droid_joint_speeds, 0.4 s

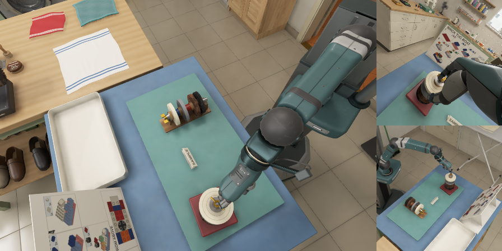R joints 2 22 68 52 16, 699 -2 1085, 4 17 -98, 96 -26 0, 30, tips 16 16 124, 14 77 125, 6 43 74. Torso joints 468. Base. Camera 820 -22 1647, -31 -34 -89, -67 74 -4

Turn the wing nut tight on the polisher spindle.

[0.15, 0.19, -0.29, 0.10, -0.01, 0.69, 0.000, 0.000, 0.000, 0.002, -0.002, 0.002, 0.000, 0.000, 0.000, 0.000, 0.000, 0.000, 0.002]
